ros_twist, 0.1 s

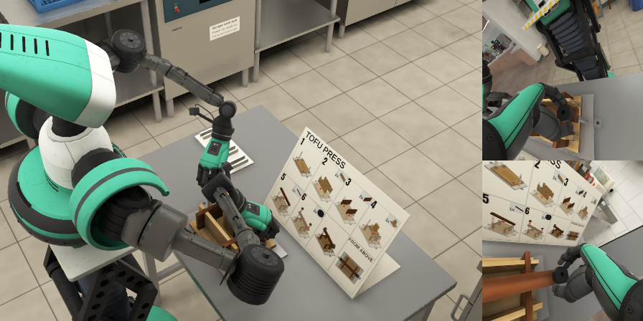R 373 -190 153, 0 0 -100, 81 -59 0, 41, tips 14 19 124, 24 75 126, 6 75 125, -10 42 57, -22 41 51. L 373 59 151, 0 1 -100, 84 54 0, 41, tips 15 -19 124, 24 -75 126, 7 -75 126, -10 -42 57, -22 -41 52. Base. Camera -219 -974 1409, 40 59 -70, 83 -56 1

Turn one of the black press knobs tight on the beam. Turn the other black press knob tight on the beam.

right_twist: {linear: {x: 0.000, y: 0.000, z: 0.000}, angular: {x: 0.02, y: -0.01, z: 1.98}}
right_gripper: {position: 0.045}
right_thumb: {thumb_x: 0.010, thumb_y: 0.009, thumb_z: 0.000}
right_index: {index_x: 0.000, index_y: 0.000, index_z: 0.000}
right_middle: {middle_x: 0.010, middle_y: -0.009, middle_z: 0.000}
right_ring: {ring_x: 0.001, ring_y: -0.001, ring_z: 0.019}
right_little: {little_x: 0.005, little_y: -0.006, little_z: 0.016}
left_twist: {linear: {x: -0.002, y: 0.005, z: 0.000}, angular: {x: 0.03, y: 0.00, z: 2.05}}
left_gripper: {position: 0.045}
left_thumb: {thumb_x: 0.000, thumb_y: 0.000, thumb_z: 0.000}
left_index: {index_x: 0.003, index_y: 0.009, index_z: -0.001}
left_middle: {middle_x: 0.000, middle_y: 0.011, middle_z: -0.005}
left_ring: {ring_x: 0.001, ring_y: 0.001, ring_z: 0.020}
left_little: {little_x: 0.000, little_y: 0.001, little_z: 0.011}
cmd_vel: {linear: {x: 0.000, y: 0.000}, angular: {z: 0.00}}
